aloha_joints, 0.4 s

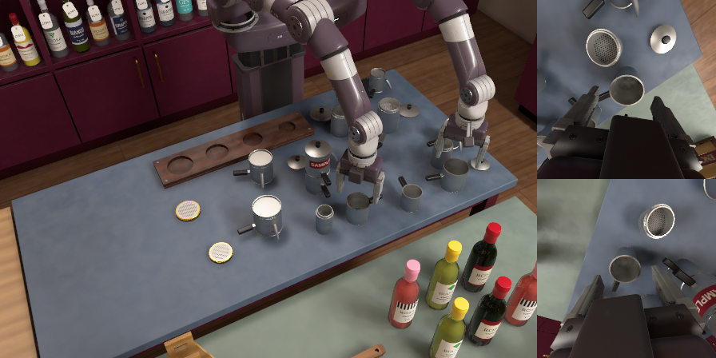R joints -12 76 6 59 0 38 64, 563 -83 919, 1 0 -100, -78 -62 -1, 87. L joints 3 79 2 57 0 42 126, 589 218 927, 1 0 -100, 78 63 1, 94. Torso joints 882. Base. Camera 1330 -653 1972, -63 26 -73, 43 90 -5
[0.055, 1.379, 0.032, 0.990, -0.003, 0.730, 2.198, 1.00, -0.207, 1.323, 0.109, 1.038, -0.002, 0.664, 1.111, 0.93, 0.882, 0.000, 0.000, 0.000]

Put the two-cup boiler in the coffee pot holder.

[0.056, 1.394, 0.029, 0.975, -0.001, 0.738, 2.170, 1.00, -0.206, 1.353, 0.103, 1.010, -0.002, 0.669, 1.101, 0.93, 0.882, 0.000, 0.000, 0.000]
